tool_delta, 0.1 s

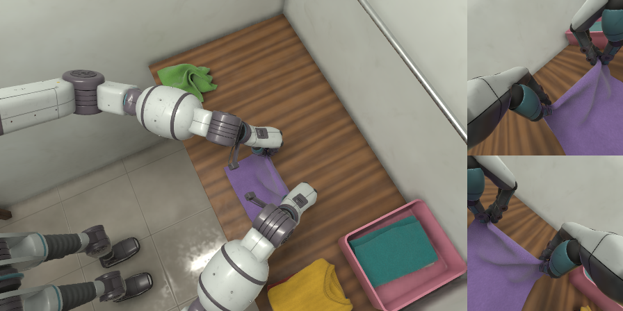R 192 1029 205, 7 100 6, 79 -9 61, 0, tips 21 44 154, 30 64 155, 5 62 154. L 108 1031 374, 9 100 3, -97 9 -23, 0, tips 24 -45 154, 31 -66 156, 5 -61 154. Base. Camera 1148, 0 94 33, 100 0 0

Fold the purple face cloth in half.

R502488504493500499500t504535486i498476489m502491495 L502513503507501500500t501465485i498526488m501509495 B500500500
